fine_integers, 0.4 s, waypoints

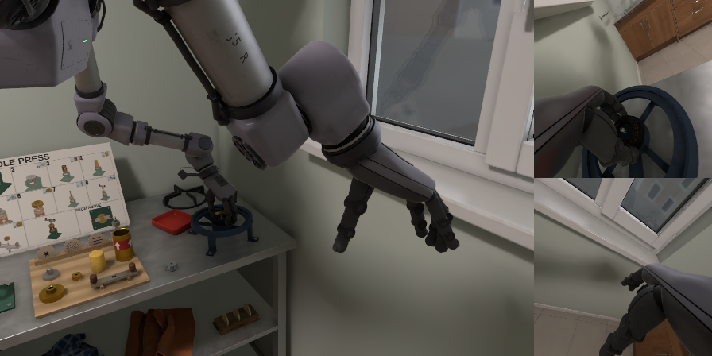R 487 -386 411, 0 0 -100, 100 0 0, 96, tips 15 -12 123, 26 105 124, 5 106 125, -16 106 122, -40 102 103. L 340 382 71, 0 0 -100, -64 77 0, 53, tips 15 -12 124, 23 -80 125, 5 -80 125, -11 -40 65, -27 -37 59. Base. Camera 253 -793 674, 19 91 -37, 98 -21 -1
48683,-38586,41137,-22212,-22214,-1,9600,1500,-1205,12306,2592,10543,12443,500,10634,12532,-1610,10619,12174,-3972,10202,10318,33983,38151,7056,10741,-29499,-52,5302,1487,-1207,12423,2348,-7986,12499,500,-8031,12482,-1130,-3981,6520,-2699,-3732,5892,0,0,0

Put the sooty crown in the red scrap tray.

48670,-38617,41160,-22213,-22215,0,9600,1499,-1201,12307,2591,10539,12445,500,10631,12533,-1610,10615,12175,-3972,10200,10320,33989,38135,7557,10743,-29501,-41,3651,1575,-2730,12233,2250,-7101,12404,500,-7236,12385,-1133,-3983,6092,-2702,-3734,5514,16,5,0
